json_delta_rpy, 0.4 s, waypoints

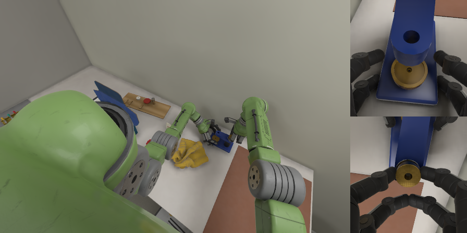R 598 38 970, 0 0 -100, 96 27 0, 23, tips 18 -20 146, 18 20 145, -18 5 140, -18 -5 140. L 585 128 888, 15 -77 -62, -98 -19 1, 59, tips 18 38 147, 18 -37 146, -18 -43 147, -18 44 147. Base. Head 39 51. Camera 94 50 1646, 48 39 -78, 63 -78 0

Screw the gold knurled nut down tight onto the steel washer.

{"right": {"position": {"x": -6.1, "y": -1.2, "z": 0.9}, "rotation": {"roll": 0.2, "pitch": -0.2, "yaw": -22.8}, "grip": 0.07, "thumb": {"thumb_x": 0.0, "thumb_y": 32.0, "thumb_z": -18.1}, "index": {"index_x": 0.0, "index_y": -43.0, "index_z": -28.0}, "middle": {"middle_x": 0.0, "middle_y": -26.0, "middle_z": -16.8}, "ring": {"ring_x": 0.0, "ring_y": 26.9, "ring_z": -17.8}}, "left": {"position": {"x": -0.2, "y": 0.7, "z": 0.3}, "rotation": {"roll": 0.3, "pitch": -0.3, "yaw": -0.1}, "thumb": {"thumb_x": 0.0, "thumb_y": 0.2, "thumb_z": 0.0}, "index": {"index_x": 0.0, "index_y": -0.4, "index_z": 0.0}, "middle": {"middle_x": 0.0, "middle_y": 43.2, "middle_z": -12.1}, "ring": {"ring_x": 0.0, "ring_y": -44.0, "ring_z": -12.1}}, "base": {"forward": 0.0, "left": -0.2, "turn_left": 0.0}}
